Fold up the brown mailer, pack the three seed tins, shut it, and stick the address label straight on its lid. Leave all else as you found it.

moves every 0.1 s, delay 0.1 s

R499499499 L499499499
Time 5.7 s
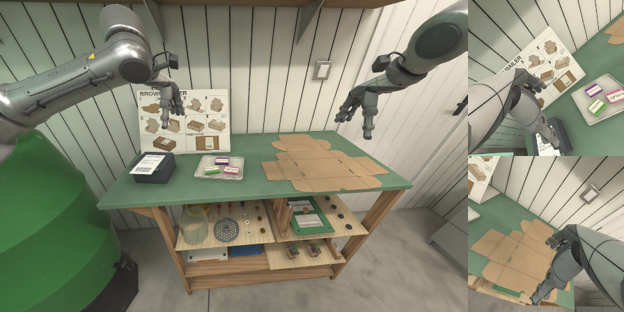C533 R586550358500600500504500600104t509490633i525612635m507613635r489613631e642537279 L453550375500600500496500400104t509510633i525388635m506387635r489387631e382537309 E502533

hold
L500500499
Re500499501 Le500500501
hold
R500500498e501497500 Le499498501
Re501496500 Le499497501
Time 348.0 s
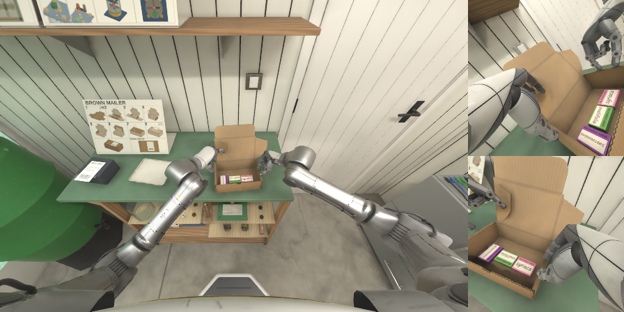C548 R532657363458590492486502599011t515531635i516570635m507547580r489543571e619620278 L483649370526587542454550426057t510499634i517398635m507453580r489457571e415645261 E500548

Rt500499500 L497499491500501500500
L494498483500503500500
Ri497509502 L492498479500505500500i499499500
L490498478500506500500
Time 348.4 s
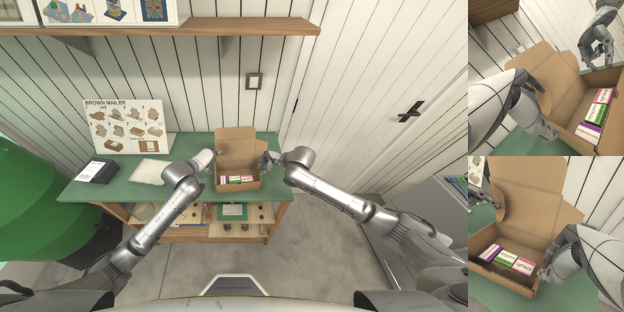C548 R532657363458590492486502599012t515531634i516570635m507547580r489543571e619620278 L481648364528587542451550429058t510499634i516396635m507453580r489457571e409645257 E500548

L486500480500506499500i499500500
L482501483499506499500i500501500
Rt500499500i497510501 L478502487499506500500
L475502491500505500500i501502500
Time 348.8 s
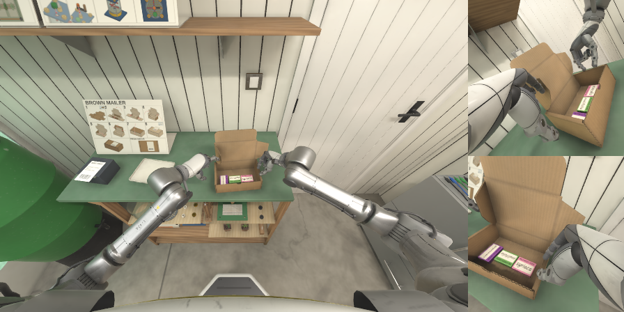C548 R532657363458590492486502599012t515530634i516570635m507547580r489543571e619620278 L474649357531587539445550433058t510499634i516397635m507453580r489457571e395639252 E500548

L476501495500504500500
L481500497499503500500
Rt500498500i497510502 L489500499
Ri497511502
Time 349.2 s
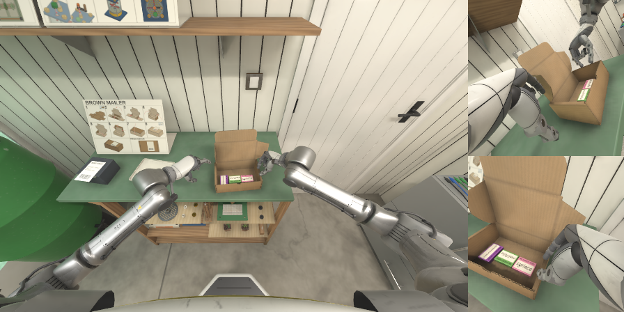C548 R533657363458590492486502599012t515530634i516570635m507547580r489543571e619620278 L466649355533587537442550435057t510499634i516399635m507453580r489457571e385633250 E500548

L500500500500500500500
hold
R501500500500500500500
Rt500501500
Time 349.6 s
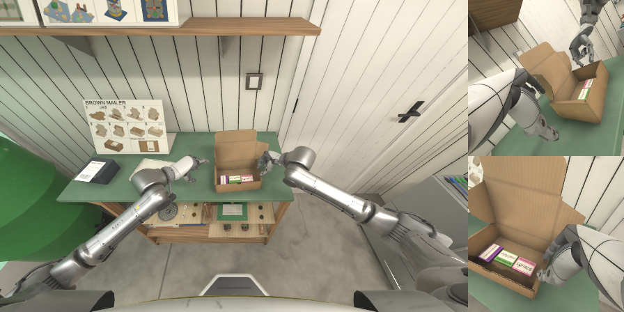C548 R533656363458590493486501599015t515529634i516573636m507547580r489543571e619620278 L465649355533587537442550435057t510499634i516399635m507453580r489457571e384633250 E500548

hold
hold
Ri499503500
R500499499500500500500i499502500
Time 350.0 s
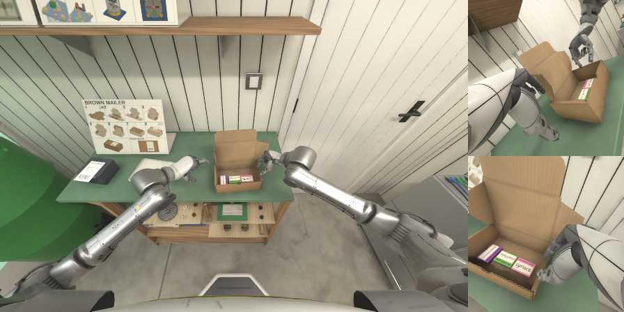C548 R533656363458590493486501599016t515530634i515577637m507547580r489543571e619620277 L465649354533587537442550435057t510499634i516399635m507453580r489457571e384633249 E500548

Ri499500499
Ri500498499
Ri501495499
Ri501495499
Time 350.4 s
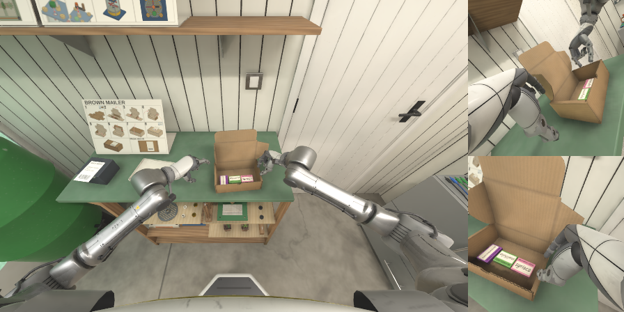C548 R533656362458590493486501599015t515530634i516575636m507547580r489543571e619620277 L465649354533587537442550435057t510499634i516399635m507453580r489457571e384632249 E500548

R500501498t499496500i501500500 L501499499499499500500t500498500i500504500
R500507497498500500500t499493500i500506500 L502498499497497500500t501495500i500507500
R499508497497501499500t499490500i500509500 L503498500495495499500t501492500i500510500
R500498496498502499500t498490500i499514500 L503497501493494498500t502490500i500510500
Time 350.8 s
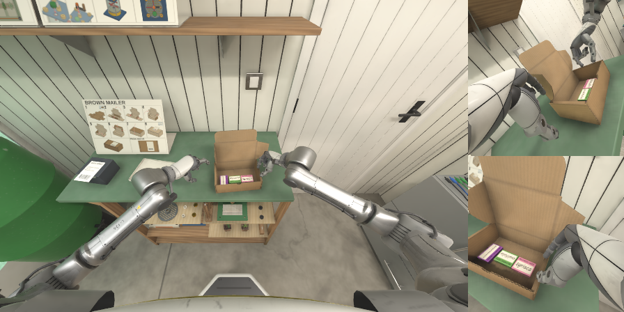C548 R532657363458590492486502599022t514523634i517575635m507547580r489543571e619620277 L466648355533588535446547431048t511494634i516406635m507453580r489457571e387634250 E500548

R501485497t498489500i499519501 L504497501491493499500t502490500i500510500
R505471499502500499500t498489500i499518500 L504496501491493499500t502490500i500510500
R510467498505497497500t498489500i500510500 L504495500492493499500t502490500i500511500
R516477497508492496500t498490500i500507500 L504495499492492499500t501492500i500511500
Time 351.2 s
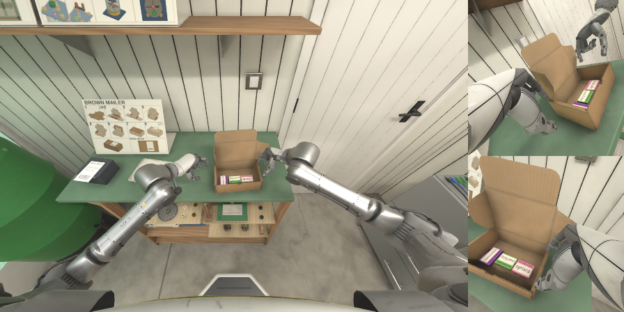C548 R535647361460592495486500599047t512509634i516597635m507547580r489543571e622616277 L467647354531591526455539420028t513481634i516420635m507453580r489457571e393637252 E500548

R519488497510489496500t499492499 L503496499491492499500t501493500i500504500
R520494498511487496500 L504497500491493499500t501493500i500504500
R521497499510487496500 L504497501492493499500t500501500
R521497498510488496500t500499500 L504498501492492498500t500497499i501509499m500500498r500500499
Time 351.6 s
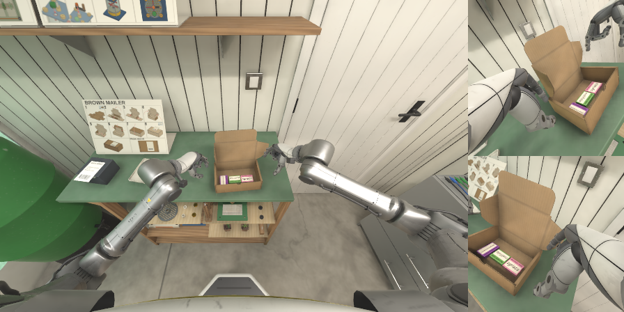C548 R544644361467594503468486594056t511501633i516601636m507547580r489543571e631608274 L469646355531594517465528411018t515474634i516427635m507453580r489457571e398640256 E500548

R520496498510488496500 L504499501492492498500t500499500i500501500m499500500r500500501
R520496498511487496500 L505500501493492498500t501496500i499500500r500500501
R520497498511487496500 L505501501493492498500
R520497499510487496500 L505503501493492497500i500503500
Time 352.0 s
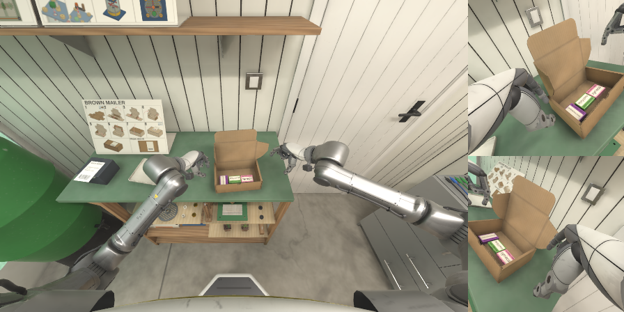C548 R553643361472595512449474582057t510501634i516601636m507547580r489543571e639599269 L471646355533594510478518404014t515471634i516429635m506453580r489457572e405642259 E500548

R518498501509487497500 L505503501493491497500t500501500i500499500
R516499506508486498500 L505504501494491497500t500501500i500499500
R512501511506486499500 L505504501494492497500t500494499i500506499m500500499r500500499
R507503517503488501500 L504504501495493497500t501487497i502513497m501500497r500500497
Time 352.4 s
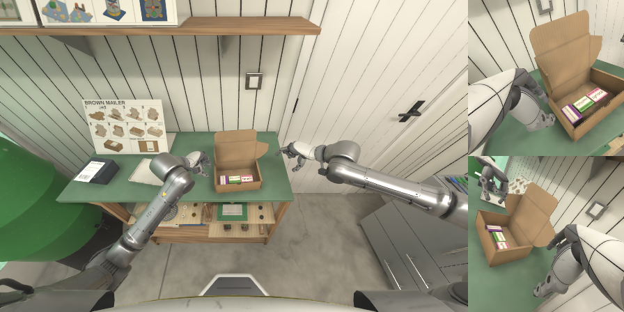C548 R560643364472594518432467566057t510501634i516601636m507547580r489543571e644583272 L474648356537593505491509401012t515470634i517431635m506453580r489457571e412644261 E500548

R503504521501490501500 L503503501496494498500t500501500i500498500m500500499r500500499
R502504522500491501500e488480532 L502503500497495498500t499504501m500499502r500500501
R498505526498490502500 L503503500496494498500t499506502
R493506529496488504500 L505503500495493497500m500500501
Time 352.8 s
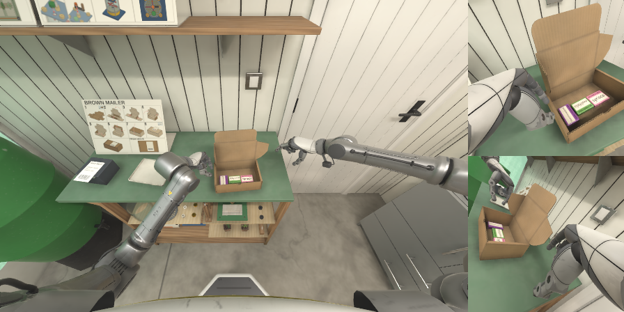C548 R561646375467593514424465555057t510501634i516601636m507547580r489543571e640577285 L476650356539592503501502400012t515470634i517430635m507453580r489457571e417646261 E500548

R492505526496490504500 L505503501495493497500
R494504518498493503500 L503503501496495498500
R496501509499496501500 L501501499498497499500
hold
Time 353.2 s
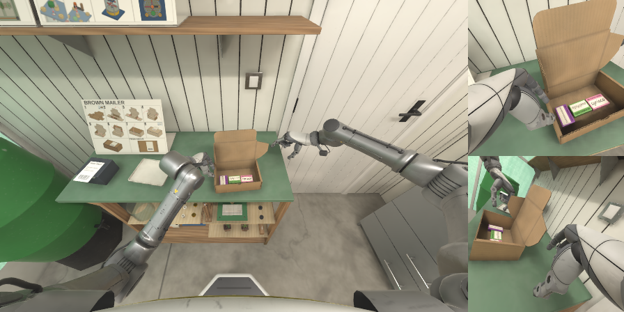C548 R559648383461592506420463547057t510501634i516601636m507547580r489543571e630587292 L477651356542591500509496400013t515470634i517429635m507453580r489456571e421646261 E500548

hold
L499499499
hold
hold
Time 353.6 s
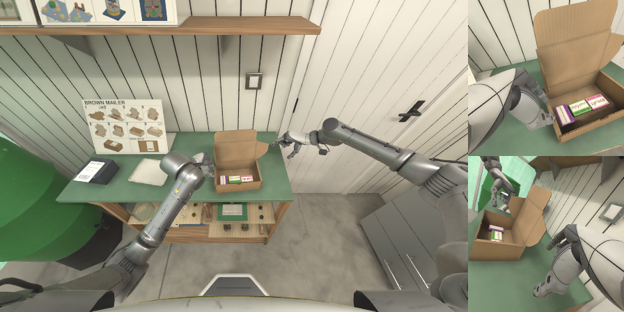C548 R559648384461592506420463547057t510501634i516601636m507547580r489543571e630586293 L478651357542591501509496400013t515470634i517429635m507453580r489456571e422646262 E500548

L498500499
R498499499 L497500499
hold
R498499499
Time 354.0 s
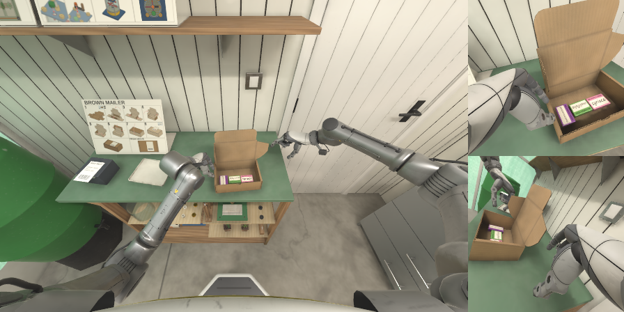C548 R559648384461592506420463547057t510501634i516601636m507547580r489543571e630587293 L477651357542591500509496400013t515470634i517429635m507453580r489456571e421646261 E500548

hold
hold
L499505498
R498499498 L499510498
R491500497500498501500 L500512498
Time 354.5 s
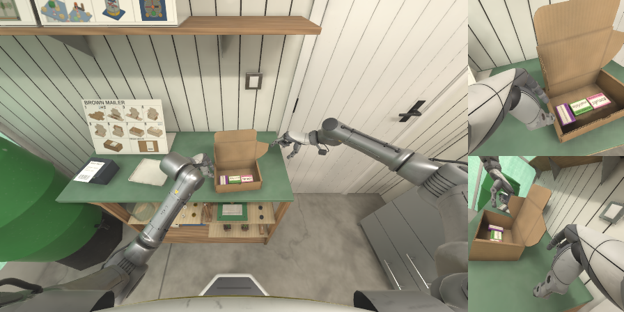C548 R558648384461592506420463547057t510501634i516601636m507547580r489543571e630587293 L477654356542591500509496400013t515470634i517429635m507453580r489456571e421647260 E500548

R485502496499496502500 L500512498
R484503492499496502500 L500512498500499500500
R486503487499497502500 L499510499
R491501481e505500494 L500509497
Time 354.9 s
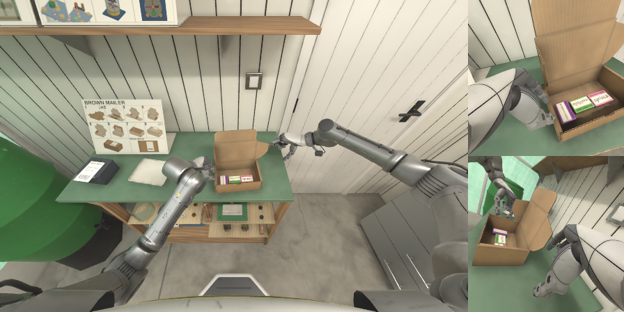C548 R552649380458591503419461543057t510501634i516601635m507547580r489543571e628590294 L477657357543590502510497401012t515470634i518430634m507453580r489456571e422648258 E500548

R496500477501500501500e512496488 Lt500495499i499500500
R498502475504501501500 L500509498t501489498i500507499m500500497r500500497
R496504475507502501500i501501500 Lt501483495i501513496
R491504475508503501500 Lt501483495i501513496m500500496r500500497
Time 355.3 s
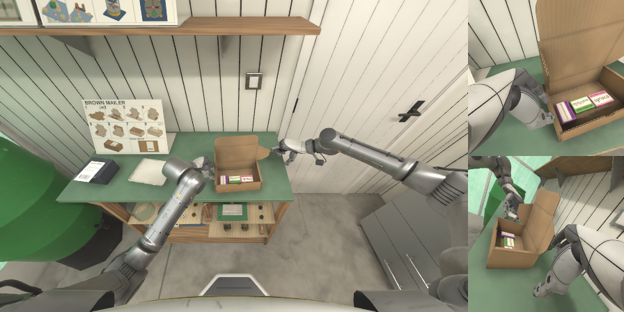C548 R551650371457590509420457543057t510501634i516601635m507547580r489543571e635588287 L477658357543590501510497401000t517461632i518437633m507453578r489456569e422648258 E500548

R486504478509503501500 Lt498509502i498492502m500500502r500500503
R481501483509504502500i501500500 Lt497518505i498488504r500500503
R477499487507504502500e502483507 Lt496522505
R476495492504503501500e495459530 Lt498514502m500500501
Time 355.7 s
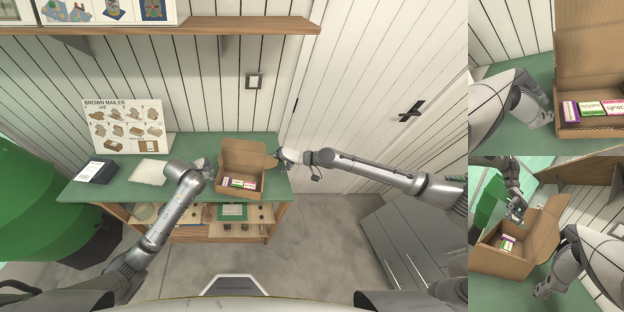C548 R543651363456587522424451542057t510501634i517601635m507547580r489543571e638585283 L477660356542591501510496401014t515471634i516430635m507453580r489456571e422648257 E500548

R477493496501503501500e486443544
R480493501500505500500e476442548 Lt500501500
R480493504500507500500e470452544 Lt501498500
R479496508500509498500i499500500 Lt501495500
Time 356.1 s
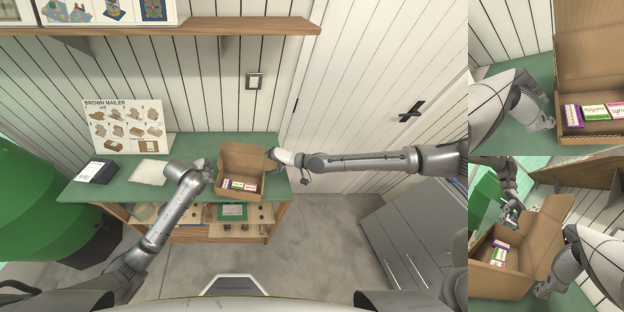C548 R535649364456586526428449547058t510500634i517601635m507547580r489543571e630562302 L477660356542591501510496401020t514477635i516429635m507453580r489456571e422648257 E500548

R478498510500509498500 Lt501494500
R479499513500509498500 L500499499t501495499
R481501514500509498500 Lt501494499
R483504513500508498500 Lt501494499
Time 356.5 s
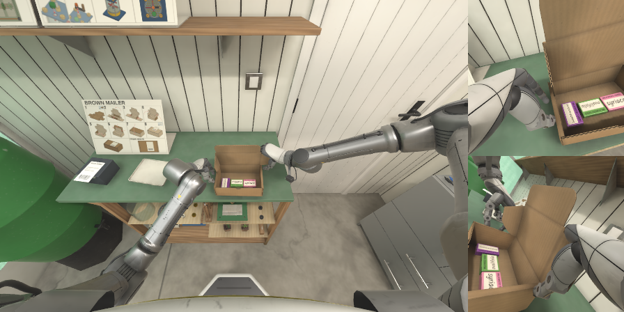C548 R527648371460586532435449556057t510500634i516601635m507547580r489543571e618554313 L477660356542591500509496401017t514474635i516429635m507453580r489456571e422648257 E500548

R485505513500507498500m500500501 Lt501494499
R489502511500505498500 Lt501495499
R493502504t500501500
hold
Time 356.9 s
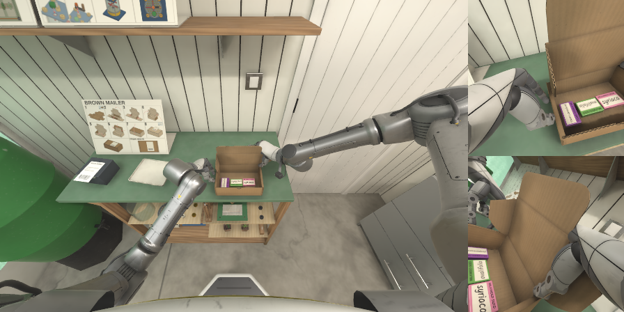C548 R524649375464587534438450561057t510500634i516601635m507547581r489543571e612553318 L477660356542591500509496401013t515471634i516429635m507453580r489456571e422648257 E500548

hold
R499500495
R503499488500498499500
R508499482500496500500 Lt501496500
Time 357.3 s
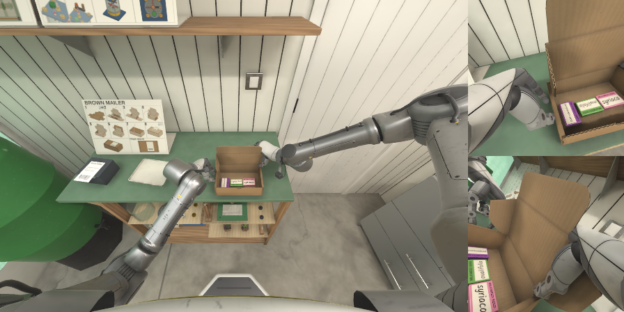C548 R525649373463587534437450560057t511501634i516601635m507547581r489543571e613553317 L477660356542591500509496401012t515469634i516429635m507453580r489456571e422648257 E500548

R512499480501495500500
R515498480501495499500 Lt500501500
R519500483500494500500 Lt500503500
R521501489500494501500
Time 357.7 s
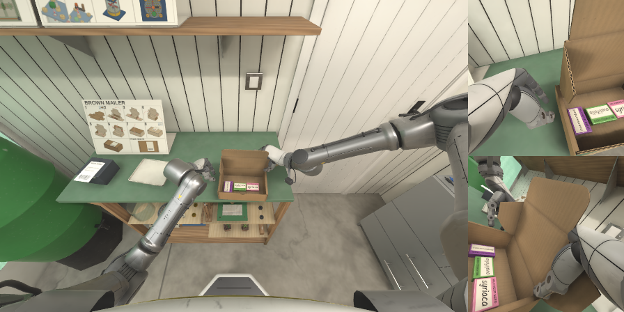C548 R532648365461587531433450555057t510501634i516601635m507547581r489543571e622553310 L477660356542591501510496401011t516468634i516429635m507453580r489456571e422648257 E500548

R525501494500494501500
R526501498500495500500 Lt500501500
R524501501501497500500
R517501501501498500500t500500501
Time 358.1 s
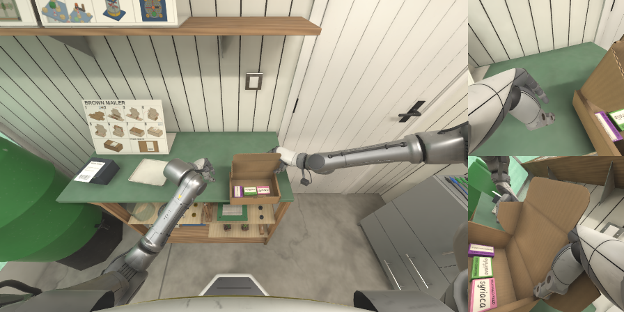C548 R542649364459587528429451550057t510501634i516601635m507547581r489543571e632558299 L477660356542591501510496401012t515470634i516429635m507453580r489456571e422648257 E500548

R508500500
hold
Rt500501500
hold
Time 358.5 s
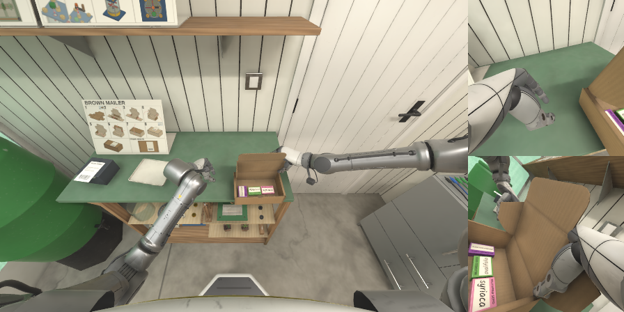C548 R545649365459587527429451550058t510500634i516601635m507547581r489543571e634560297 L477660356542591501510496401013t515470634i516429635m507453580r489456571e422648257 E500548

Rt500502500
hold
R498499498t500502500
L500499498
R498499498
L499499499
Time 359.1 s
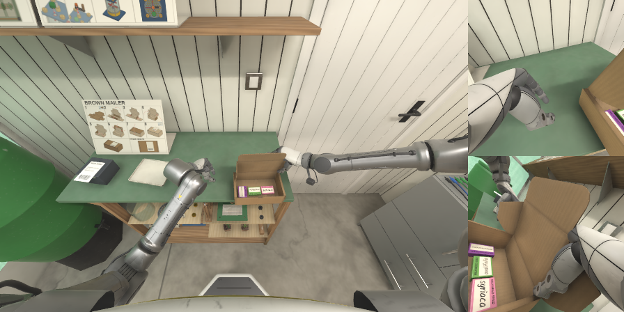C548 R545649364459587528429451550057t510501634i516601635m507547581r489543571e634560297 L478660356542591501510496401013t515470634i516429635m507453580r489456571e422648257 E500548

hold
L499499499t500502500i500498500
Rt500501499 L500497491501501501500t499505500i500495500
L502494481503501502500t499504500
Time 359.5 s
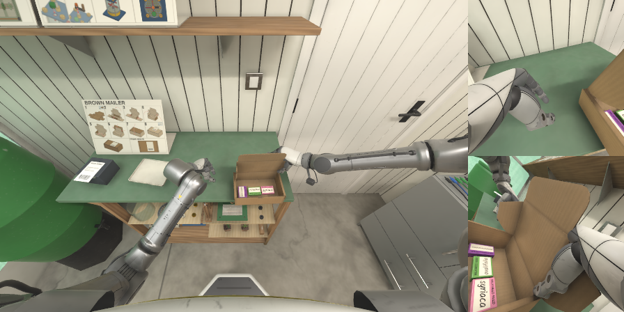C548 R545649364459587527429451550057t510501634i516601635m507547581r489543571e634560297 L478659355541591501509497400016t515472634i517427635m507453580r489456571e422648256 E500548

L504490470504502503500
Rt500501500 L505487461505504504500
L507486455505504505500
Rt500501501 L510486454505504506500
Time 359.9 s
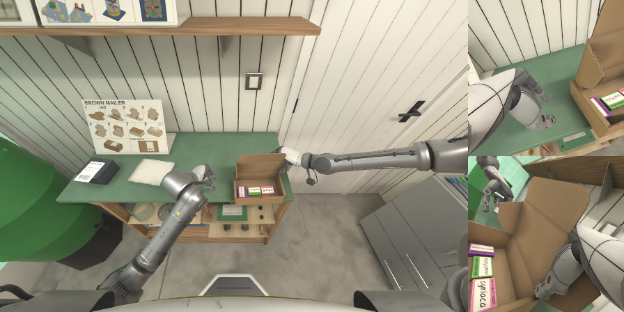C548 R545649364459587528429451550057t511501633i516601635m507547581r489543571e634560297 L480654339536593507505505400019t515474634i517424635m507453580r489456571e421650244 E500548

L520488459504503508500e510505485
L532490466502501511500e517504503
L542493477501499512500e517500528
L549496487500498512500e523497544
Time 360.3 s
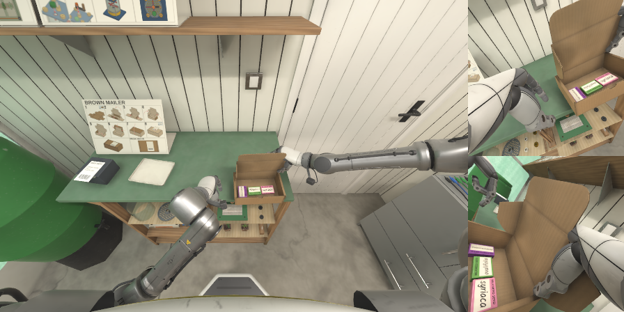C548 R544649365459587528429450550056t511501634i516601635m507547581r489543571e634560298 L492650325522597511503511401019t515474634i517424635m507453580r489456571e427651244 E500548

L550500493499498512500e539497541
Rt500499500 L550501497499497511500e551496530
Rt500499500 L545505504499498507500e545495522
Rt500501500 L538511512499500503500e532494518
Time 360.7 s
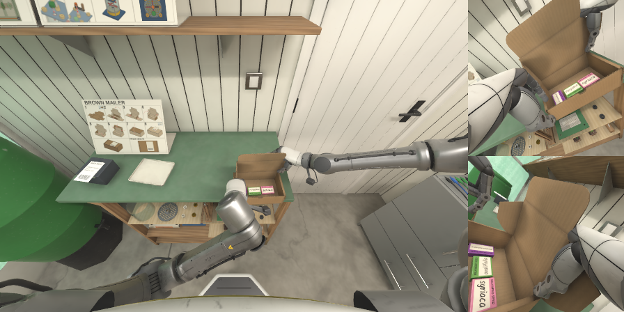C548 R544649364459587528429451550057t510501634i516601635m507547581r489543571e634560297 L513651324506599511505511401019t515474634i517424635m507453580r489456571e445650257 E500548

Rt500501500 L525515513500500501500
L514516510
L505516505
L501516501
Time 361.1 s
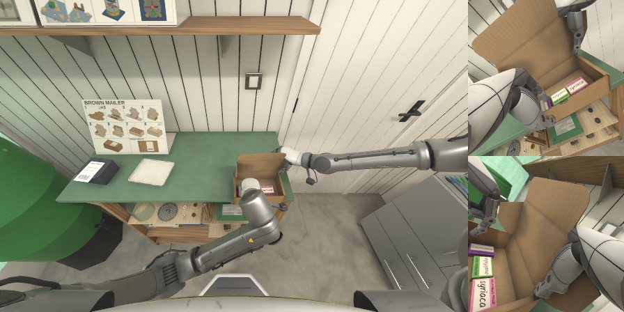C548 R544649364459587528429451550057t510501634i516601635m507547581r489543571e634560297 L521658329504599511505511401019t515474634i517424635m507453580r489456571e450649260 E500548

L499515499
L498514499
L499509499
L499503499
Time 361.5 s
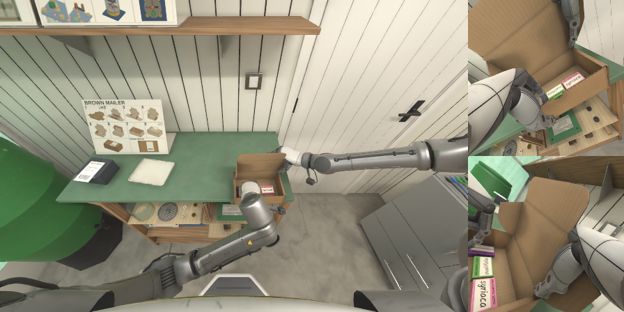C548 R544649364459587528429450550057t510501634i516601635m507547581r489543571e634560297 L521664329504599511505511401019t515474634i517424635m507453580r489456571e448649258 E500548

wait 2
Lt500499500
Lt501495500i500503500
Rt500500499 Li500504500
Rt500500499 Lt501496500
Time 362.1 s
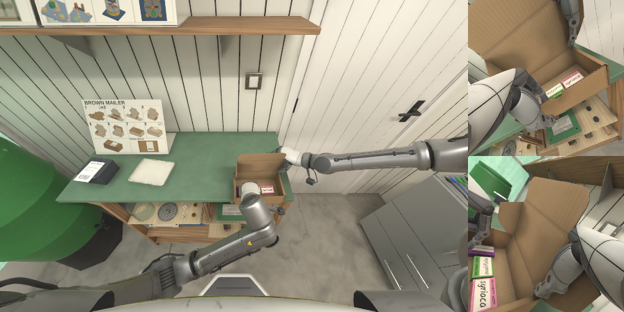C548 R544649364459587528429450550057t510501634i516601635m507547581r489543571e634560297 L521664329505599511505511401016t515471634i517426635m507453580r489456571e448649258 E500548

Rt500499500 Lt501497500i500504500
Rt500500501 Lt501497500i500504500
Li500504500
Lt501497500i500504500
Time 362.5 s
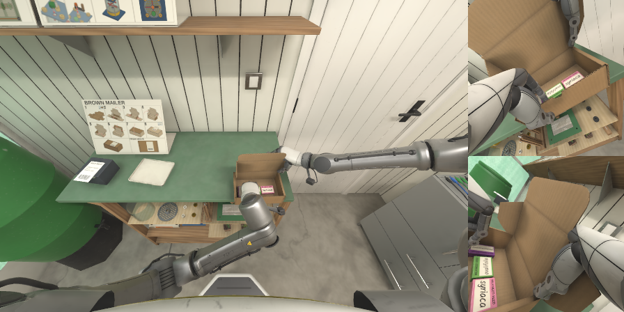C548 R544649364459587528429450550058t510500634i516601635m507547581r489543571e634560297 L521664329505599511505511401009t516467634i517431635m507453580r489456571e448649258 E500548

Lt500497500i500504500
Lt500497500i500505500
Lt500497500i500505500
Lt500497500i500505500
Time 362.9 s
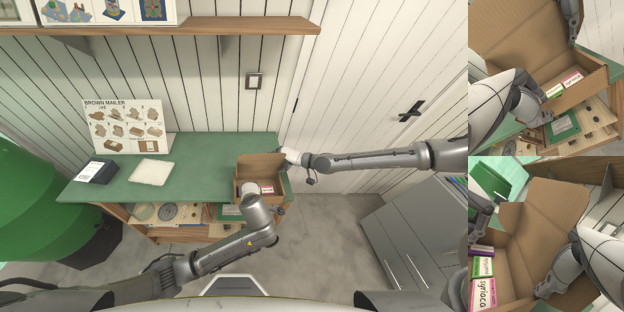C548 R544649364459587528429450550057t510501634i516601635m507547581r489543571e634560297 L521664329505599511505511401003t516464634i517436636m507453580r489456571e448649258 E500548

Lt501497500i501505500
Lt501497500i501505500
Lt500497500i500502500
Lt501497501i500499500
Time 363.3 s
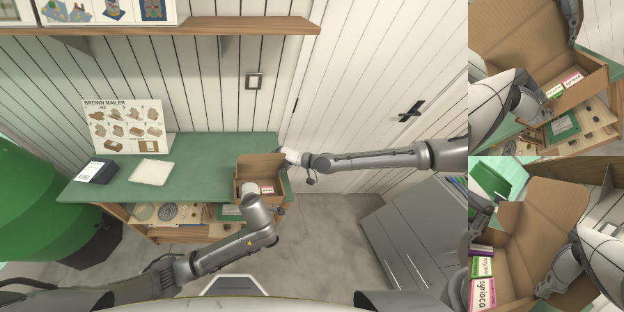C548 R544649364459587528429451550057t510501634i516601635m507547581r489543571e634560297 L521664329505599511505511401000t517460634i518441636m507453580r489456571e448649258 E500548

Lt501497501
Lt501495500
Lt501494498i501508498
Rt500501499 Lt501486494i502516494m500500497r500500497
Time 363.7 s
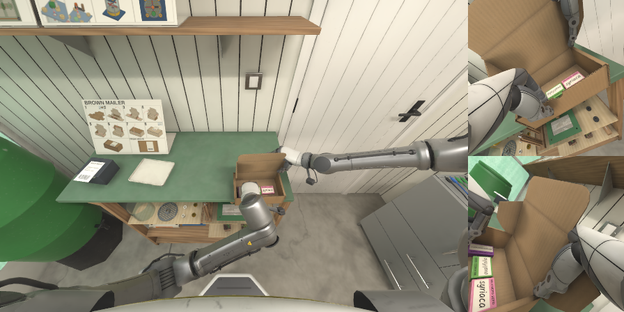C548 R544649365459587528429451550057t510501634i516601635m507547581r489543571e634560297 L521664329505599511505511401000t517457635i518440636m507453580r489456571e448649258 E500548

Lt502479491i504523490
Lt502478490i504522490m500500496r500500497
R504497499500500500500 Lt502478490m500500497r500500497
R510494500498500500500 Lt502478490i504522490m500500497r500500497
